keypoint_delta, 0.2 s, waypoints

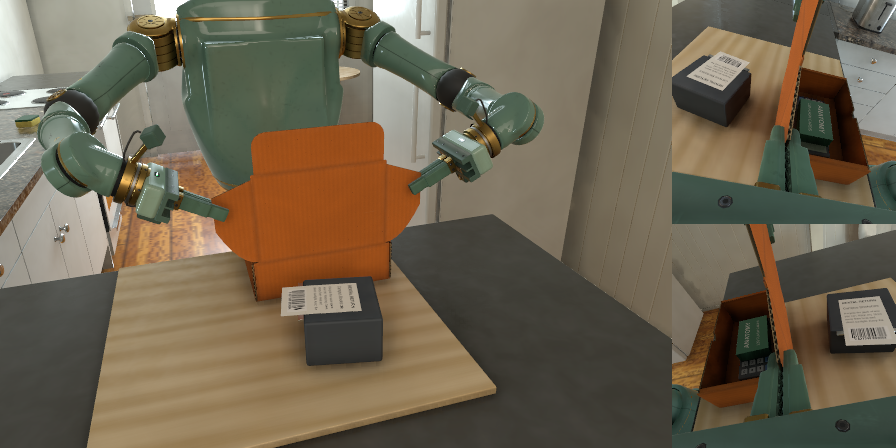R -192 321 757, 84 48 25, 28 1 -96, 2. L 128 319 850, -85 47 -24, -27 -1 96, 2. Base. Camera 509, -1 42 91, 100 3 0

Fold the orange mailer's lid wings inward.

R500500500501501495499501503 L500501501501499492499499501 B500500500
